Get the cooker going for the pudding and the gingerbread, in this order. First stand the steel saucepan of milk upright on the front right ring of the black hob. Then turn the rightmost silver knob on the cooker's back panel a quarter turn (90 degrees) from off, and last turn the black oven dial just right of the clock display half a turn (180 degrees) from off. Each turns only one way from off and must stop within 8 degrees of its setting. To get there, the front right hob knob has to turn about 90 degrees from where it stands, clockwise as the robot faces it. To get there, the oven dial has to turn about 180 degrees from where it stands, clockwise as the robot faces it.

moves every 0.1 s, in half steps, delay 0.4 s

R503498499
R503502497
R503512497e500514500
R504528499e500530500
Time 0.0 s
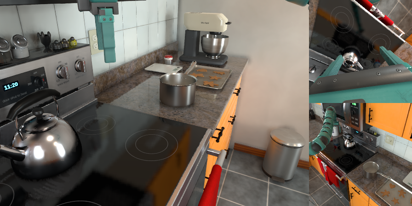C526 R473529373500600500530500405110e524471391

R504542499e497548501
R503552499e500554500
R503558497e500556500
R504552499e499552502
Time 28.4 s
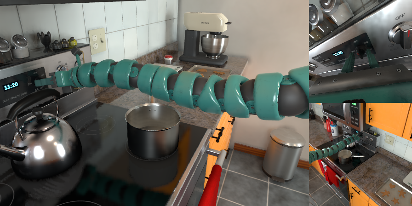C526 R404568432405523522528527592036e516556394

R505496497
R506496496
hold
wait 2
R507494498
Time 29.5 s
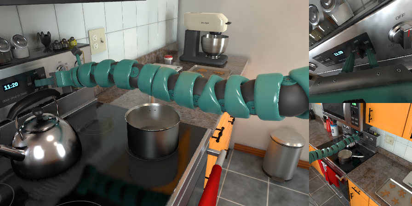C526 R405567432405523522528528592036e517556393

hold
R502496494496500501500
R501496496479504506500e498504506
R502496494458508512500
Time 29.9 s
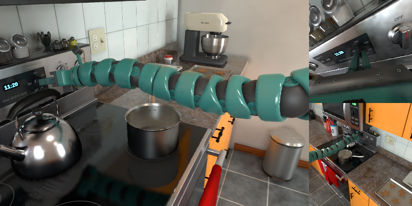C526 R405567432405523523529527592010e517555393

R503496497431514518500
R502496494409518523500
R502496494399520526500
R501496496399522526500
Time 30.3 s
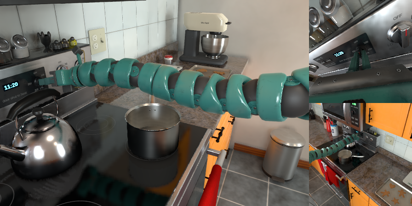C526 R405567432406523524531537588010e517555392

R501496496400524524500
R503496497400524523500
R503496497415520521500
R503496497434516515500
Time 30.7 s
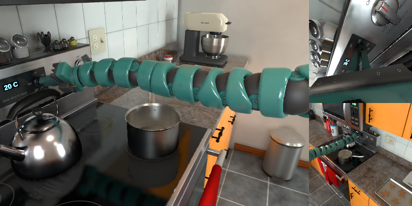C526 R405567432405522523530585543009e516549390

R503496497458510507500
R503496497475506505535
R503496497489504503500
hold
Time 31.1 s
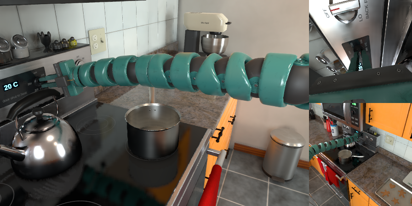C526 R405567432405522522517596480011e514541389

hold
hold
hold
R504496501503500499500
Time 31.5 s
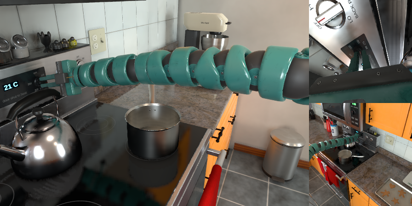C526 R405567432405522522514593465022e514540389

R503496499520496496500
R503496499541490490500
R503496497568484484500
R504498499587480478500
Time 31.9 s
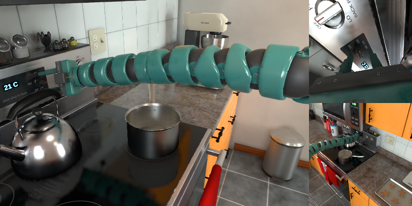C526 R405567432405523522514593465046e514539389

R503498497596476476500
R503496497598476477500
R504498495598476477500
R503498497595478478500
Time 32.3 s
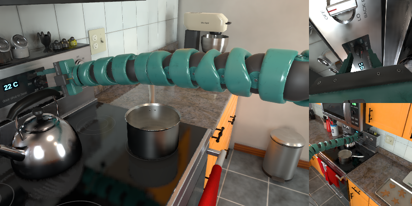C526 R405567432405523523524597503046e514544389

R504496499580480481500
R503498497559484485500e504530520
R503494499538492493500
R504498499520496496500
